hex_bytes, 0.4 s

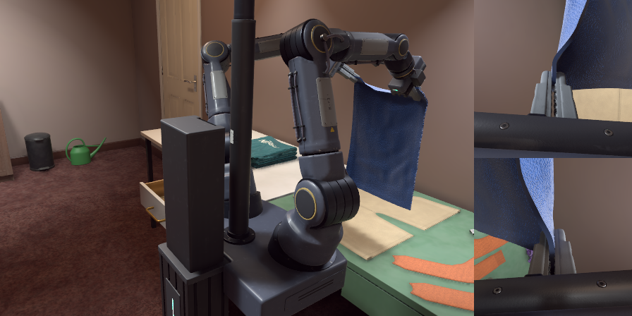R 551 181 1108, 64 64 43, 53 -77 35, 3. L 418 157 1310, 84 54 -7, -53 77 -36, 3. Base. Camera 1491, 1 33 94, 100 -2 0

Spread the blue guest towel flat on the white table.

8098007FF800800800FF97F88017FB800800800FE37C2C707FC
